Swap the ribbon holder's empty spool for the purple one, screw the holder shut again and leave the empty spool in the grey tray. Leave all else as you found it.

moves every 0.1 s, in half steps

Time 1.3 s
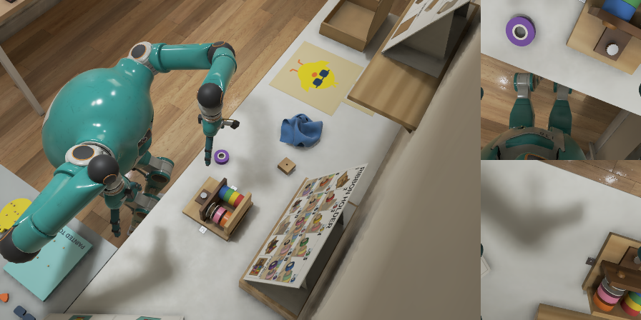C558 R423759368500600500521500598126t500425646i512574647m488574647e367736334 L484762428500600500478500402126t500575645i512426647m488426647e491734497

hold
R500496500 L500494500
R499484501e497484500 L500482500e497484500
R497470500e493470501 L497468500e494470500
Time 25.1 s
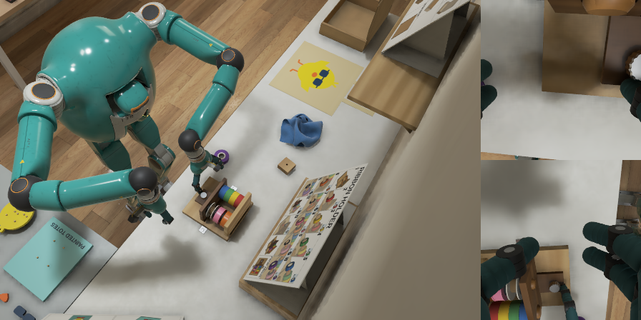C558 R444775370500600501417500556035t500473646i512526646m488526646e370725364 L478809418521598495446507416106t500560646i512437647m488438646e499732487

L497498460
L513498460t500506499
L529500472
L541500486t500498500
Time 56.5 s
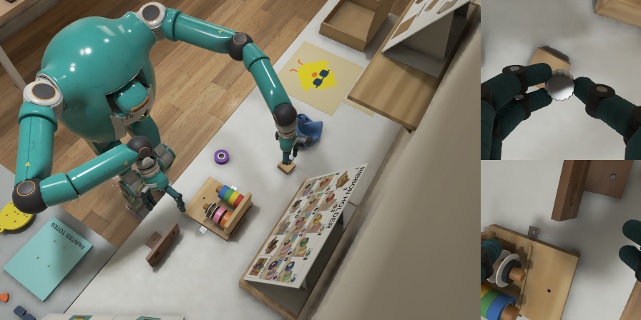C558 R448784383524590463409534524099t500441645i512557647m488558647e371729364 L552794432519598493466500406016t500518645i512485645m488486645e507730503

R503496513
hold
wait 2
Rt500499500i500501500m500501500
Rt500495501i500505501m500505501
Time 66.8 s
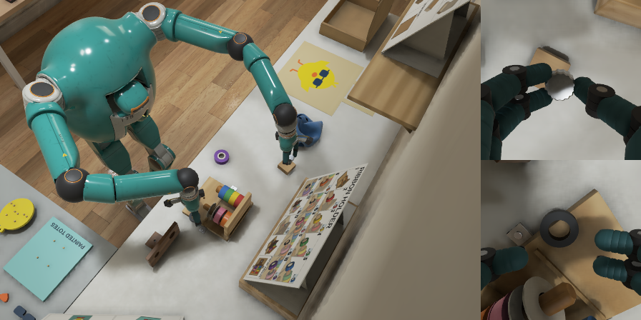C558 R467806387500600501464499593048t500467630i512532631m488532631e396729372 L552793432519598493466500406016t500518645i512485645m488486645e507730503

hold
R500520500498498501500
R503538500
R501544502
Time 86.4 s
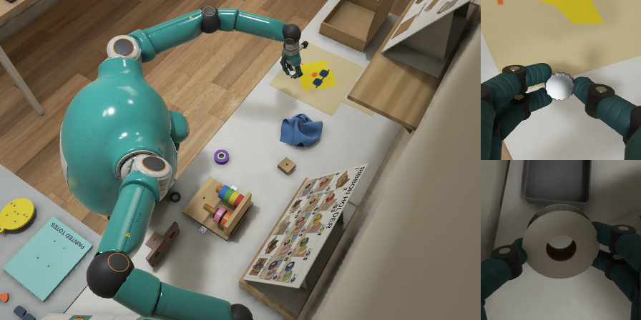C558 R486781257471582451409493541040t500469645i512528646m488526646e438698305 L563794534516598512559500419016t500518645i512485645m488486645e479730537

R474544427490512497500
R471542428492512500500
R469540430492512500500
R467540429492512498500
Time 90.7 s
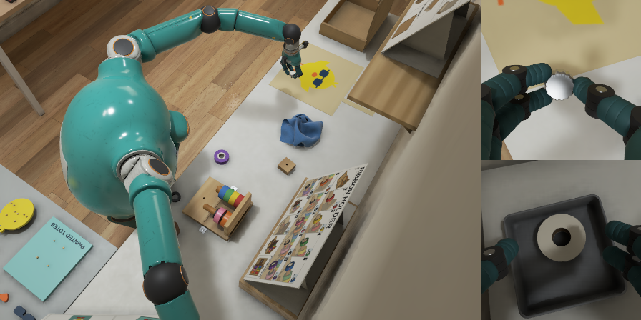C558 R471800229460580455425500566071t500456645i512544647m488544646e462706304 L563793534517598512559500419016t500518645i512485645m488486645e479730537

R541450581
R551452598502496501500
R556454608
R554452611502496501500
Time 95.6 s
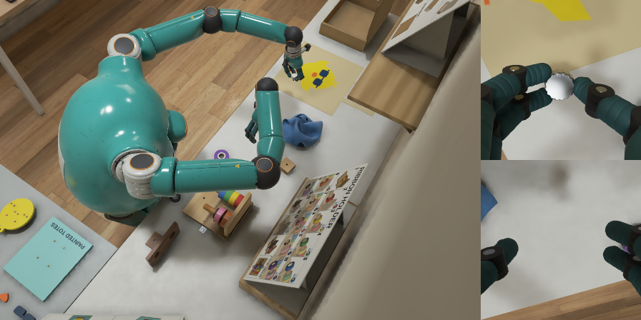C558 R526787455499600500421499438071t500456645i512544647m488544646e521729382 L565794530517598511555500417016t500518645i512485645m488486645e481730536

B487519458
B484523450
B483527443
B481530436
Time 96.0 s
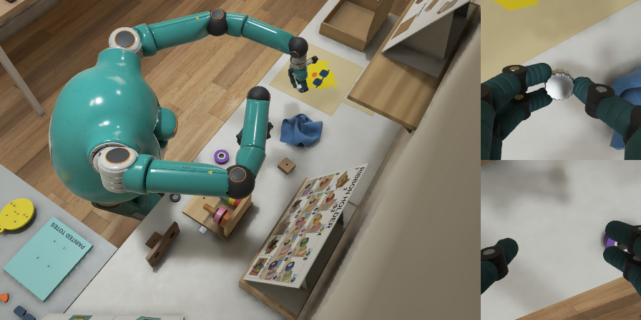C558 R518787446500600500412500452071t500456645i512544647m488544646e504729374 L569793513519598509541500409016t500518645i512485645m488486645e487730533

B480532430
B478534426
B478536424
B477537422
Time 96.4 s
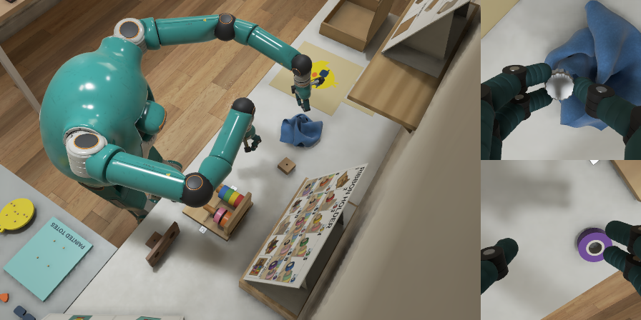C558 R506787435500600500404500473071t500456645i512544647m488544646e476729368 L571793488520598504519500402015t500518645i512485645m488486645e495730527

B477538421
B477537421
B478536423
B479534427
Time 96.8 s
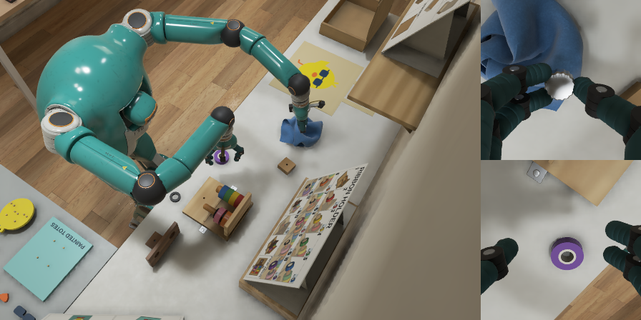C558 R491787427500600500400500497071t500456645i512544647m488544646e446729369 L566793464520598499495500400015t500518645i512485645m488486645e502730519

B480531432
B482529438
B484526445
B486522452
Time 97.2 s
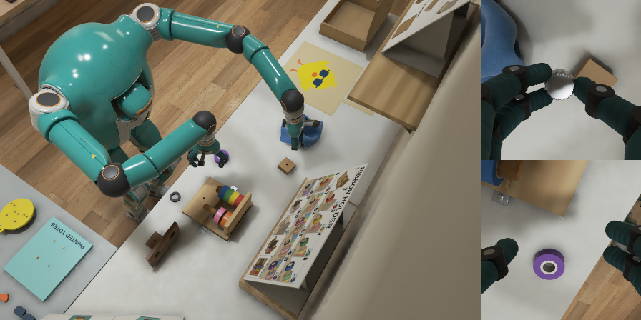C558 R478787424500600500401500515071t500456645i512544647m488544646e422729375 L559793446520598496477500403015t500518645i512485645m488486645e506730511

B488518461
B490513470
B493509480
B497504490
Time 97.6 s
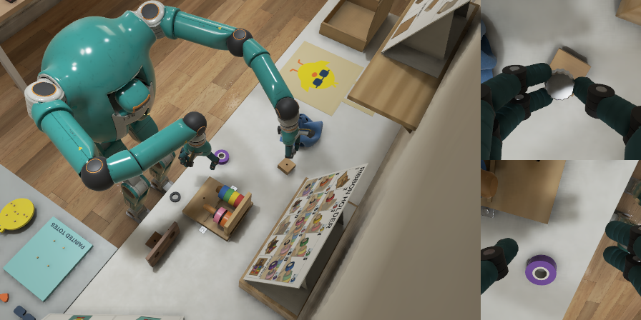C558 R472787423500600500403500523071t500456645i512544647m488544646e411729380 L554793438520598494469500405015t500518645i512485645m488486645e507730507

hold
hold
hold
hold
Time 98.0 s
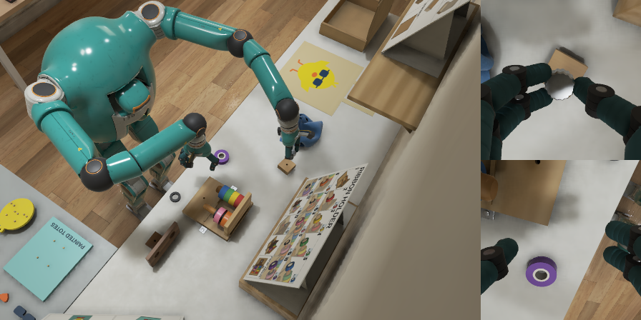C558 R472787422499600500403499523071t500456645i512544647m488544646e410729380 L555794438520598494469500405015t500518645i512485645m488486645e507730507

hold
hold
hold
R511508517500494500500
R523518538500486500500
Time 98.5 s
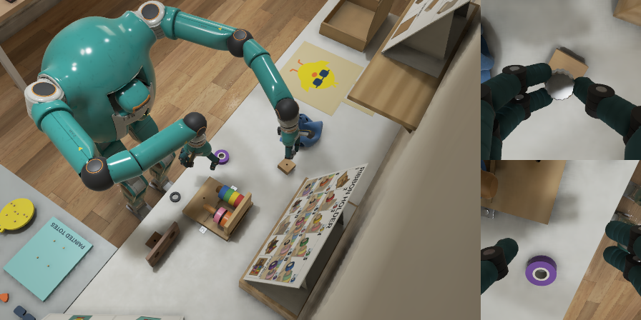C558 R473788424500600500402499521071t500456645i512544647m488544646e411729381 L554794438520598494469500405015t500518645i512485645m488486645e507730507

R539538564500472500500
R549552582500458500500
R554558591499454498500
R551554587500458497500
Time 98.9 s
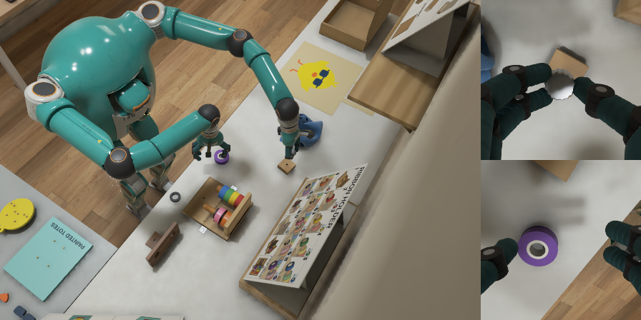C558 R483798440499600500400499494071t500456645i512544647m488544646e424736395 L555794438520598494469500405015t500518645i512485645m488486645e507730507

R542544569500470497500
R527530545499486498500
R513514523500496500500
hold
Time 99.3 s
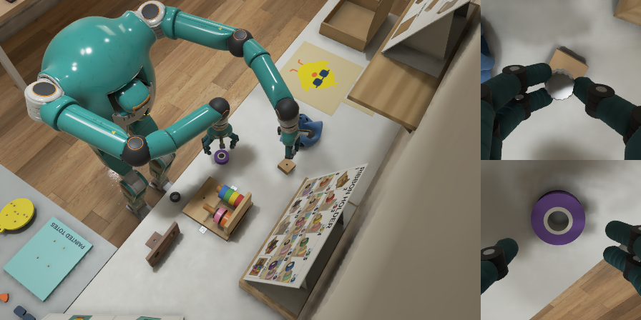C558 R489805451499600500402499480071t500456645i512544647m488544646e430740406 L555794438520598494469500405015t500518645i512485645m488486645e507730507

hold
hold
R499518496
R499534493e497512497
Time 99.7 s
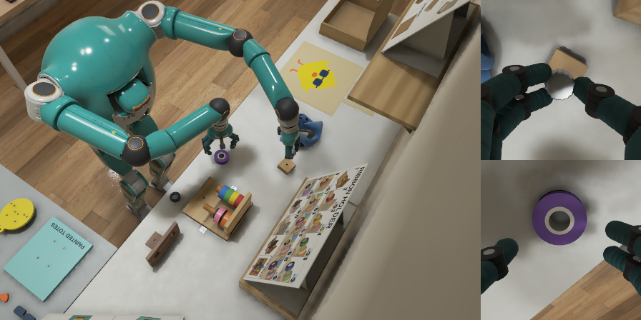C558 R489806451500600500402500480071t500456645i512544647m488544646e430741405 L555793438520598494469500405015t500518645i512485645m488486645e507729507

R501542492e496516498
R502542493500500497500e496520501
R500540497
R498534501
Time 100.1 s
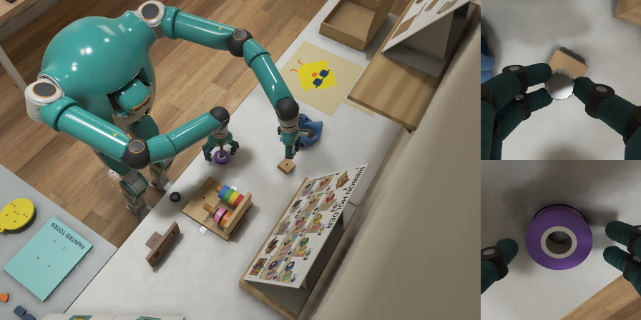C558 R489815449501600500402501480071t500456645i512544647m488544646e429745406 L555793438520598494469500405015t500518645i512485645m488486645e507729507

R500520500
hold
hold
Rt500505500i500496500m500496500
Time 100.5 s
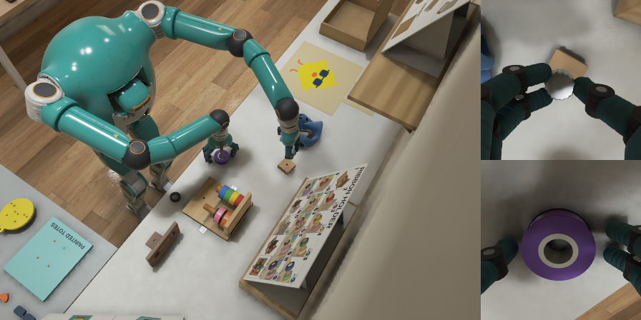C558 R489818449501600500402501480071t500456645i512544647m488544646e429746406 L555794438520598494469500405015t500518645i512485645m488486645e507729507

Rt500512500i500488500m500488500
Rt500512500i500488500m500488500
Rt500511500i500488500m500488500
Rt500503500i500498500m500498500
Rt500510498i500494499m500493499
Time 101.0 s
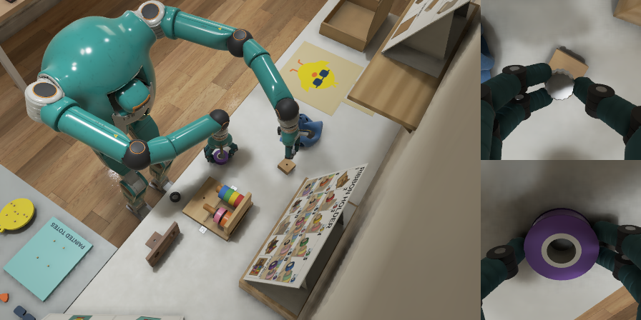C558 R489818449501600500402501480051t500465646i512534647m488534647e429746406 L555794438520598494469500405015t500518645i512485645m488486645e507729507

Rt500519495i500488497m500487497
Rt500522493i500484496m500484496
Rt500523494i500482496m500481496
hold
Rt500522494
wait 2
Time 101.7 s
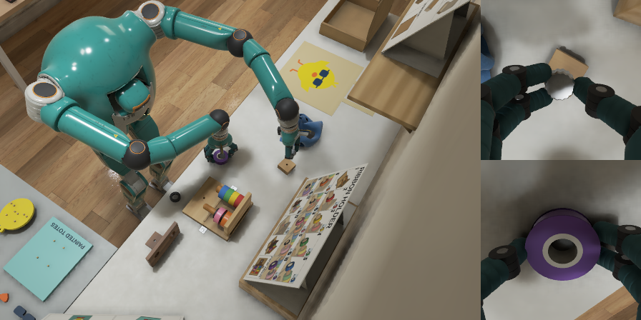C558 R489818449501600500402501480049t500467645i512533646m488533646e429746406 L555794438520598494469500405015t500518645i512485645m488486645e507729507

R500484500
R500466500
R496452495499498498500
R490448488493498495500
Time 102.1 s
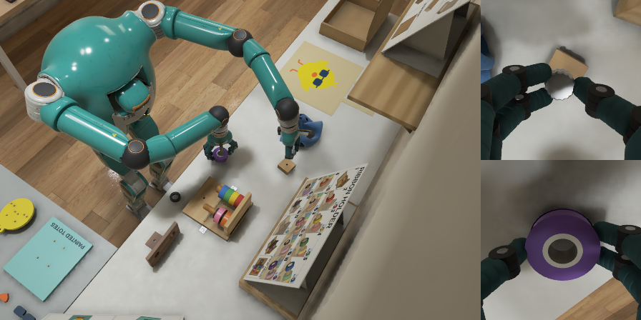C558 R489811449501600500402501479049t500467645i512533646m488533646e429743404 L555794438520598494469500405015t500518645i512485645m488486645e507729507

R475454461483496483500
R461466436473494473500
R451476421468492467500
R446480418466490465500
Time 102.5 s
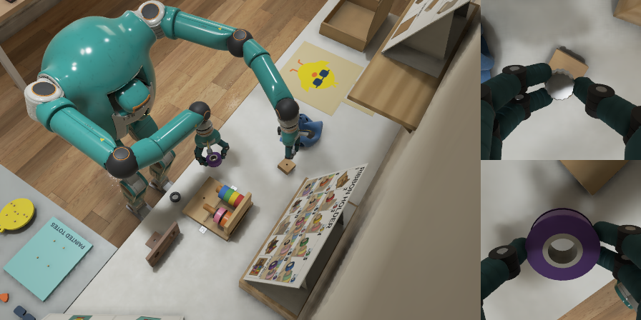C558 R482803436520596482405515474049t500467645i512533646m488533646e421735391 L555794438520598494469500405015t500518645i512485645m488486645e507729507

R445482418466490465500
R448484418464492465500
R453492424462492464500
R463498432461490462500
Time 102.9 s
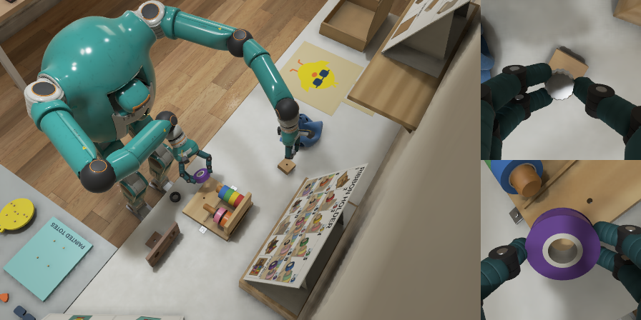C558 R471800418547579461414532461048t500467645i512533646m488533646e408731379 L555794438520598494469500405015t500518645i512485645m488486645e507729507

R473506442461490462500
R482512450461490459500
R487516456461490459500
R492520462461490459500
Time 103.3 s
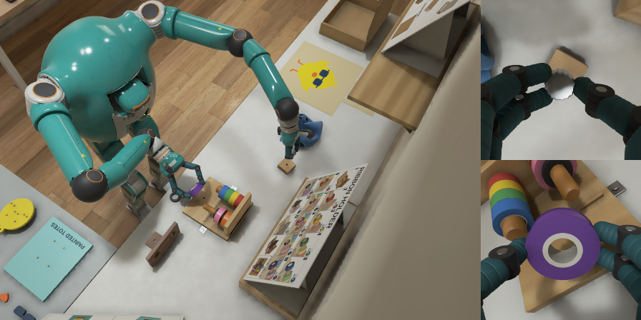C558 R467802406570548447429542444048t500467645i512533646m488533646e402738375 L555794438520598494469500405015t500518645i512485645m488486645e507730507

R496522464460490458500
R498524466463490461500
R506520469470492470500
R515514474482496481500e488538502
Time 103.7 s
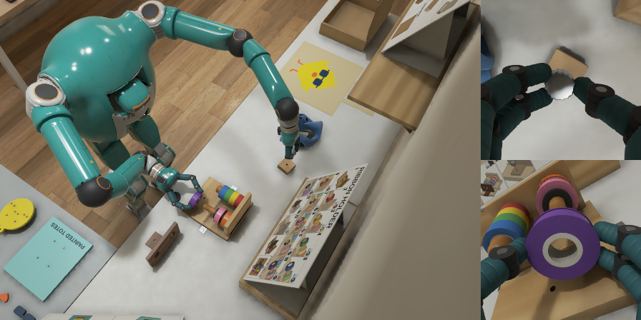C558 R467806398582512444445543428048t500467645i512533646m488533646e402749377 L555794438520598494469500405015t500518645i512485645m488486645e507730507

R511508485491498492500e487524497
Re493508498
R502498499
hold
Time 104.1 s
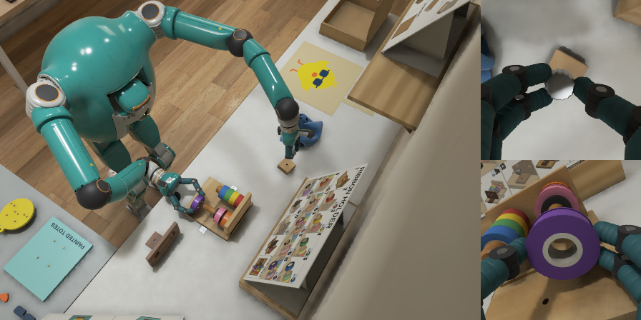C558 R469806396583507445447542426048t500467645i512533646m488533646e400752377 L555793438520598494469500405015t500518645i512485645m488486645e507729507

hold
hold
R512498498498500494500
R520496496494500489500e498518504
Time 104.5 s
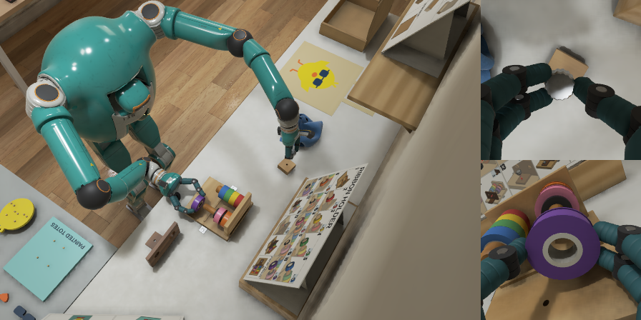C558 R470806396583505445448543426048t500467645i512533646m488533646e401753377 L554794438520598494469500405015t500518645i512485645m488486645e507730507

R521498491e492518499
R518500488e489508496
R520500486
R523500484
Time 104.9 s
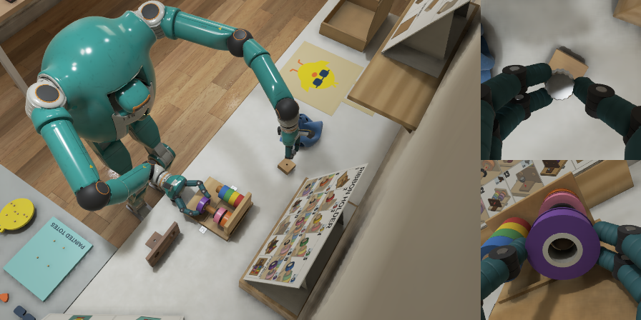C558 R475806393583501444449543425048t500467645i512533646m488533646e399755377 L555793438520598494469500405015t500518645i512485645m488486645e507729507

R528502480
R532500479
R530500480
R524500485
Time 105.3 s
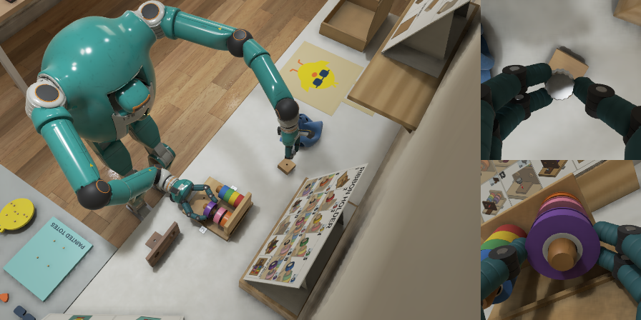C558 R481806389583501444449543425048t500467645i512533646m488533646e400754377 L555794438520598494469500405015t500518645i512485645m488486645e507730507

R514500491
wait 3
Rt500511498i500491499m500491499
Rt500501500i500499500m500499500
Rt500498500i500501500m500501500
Rt500497500i500503500m500503500
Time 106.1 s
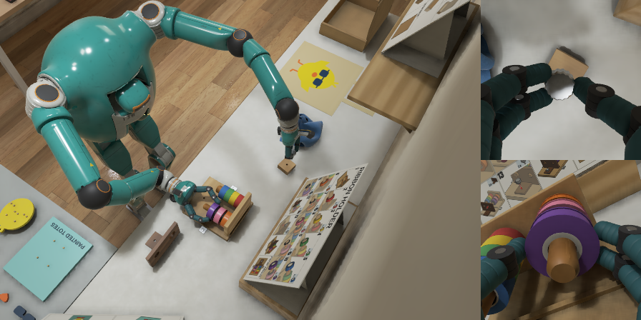C558 R483806388583502444449543425052t500465645i512535647m488535647e401753377 L555794438520598494469500405015t500518645i512485645m488486645e507730507

Rt500497500i500504500m500504500
Rt500492500i500508500m500508500
Rt500492500i500508500m500508500
Ri500505500m500505500
